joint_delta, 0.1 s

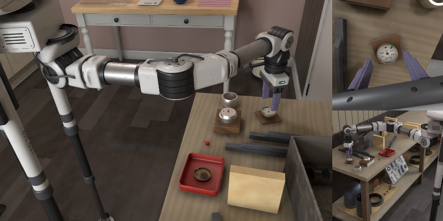R joints 27 94 -92 67 -86 89 -151, 877 73 870, 0 0 -100, -19 98 0, 63. Torso joints 593. Base. Camera 609 -795 1489, -8 80 -59, 100 5 -7

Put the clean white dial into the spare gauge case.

R500496498500497496500500 B500500500
